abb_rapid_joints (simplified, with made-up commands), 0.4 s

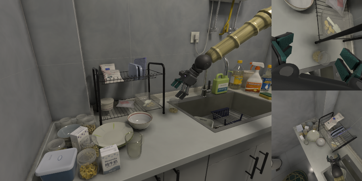R joints 146 46 10 109 91 20 14, 805 -430 185, 58 10 -81, 51 -82 27, 112. Torso joints 704. Camera 572 384 469, 52 -79 -31, -84 -54 -4
MoveAbsJ [145.8,46.3,10.0,108.5,91.3,19.9,13.6], v10, fine, tool0;
g_MoveTo 112.0;
Set_torso [703.9];

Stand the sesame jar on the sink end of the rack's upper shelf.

MoveAbsJ [144.3,56.6,12.3,101.7,104.9,23.9,5.2], v300, fine, tool0;
